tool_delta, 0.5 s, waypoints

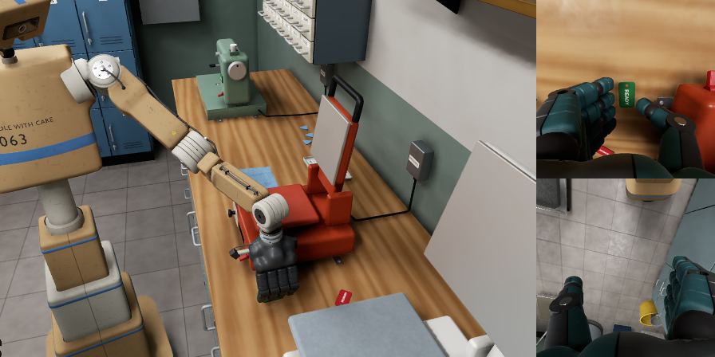R -658 788 501, 0 100 0, 90 0 44, 156, tips 0 -96 181, 43 93 184, 14 93 184, -14 93 184, -43 93 184. L 2 948 881, 1 100 -1, -29 2 96, 39, tips 0 34 180, 43 -31 183, 14 -31 183, -14 -31 183, -43 -31 183. Camera 1002, -1 55 83, 100 1 0

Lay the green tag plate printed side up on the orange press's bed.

R500500500500500500500 L500500511500500500489t500494499i500504500m500504500r500504500l500504500
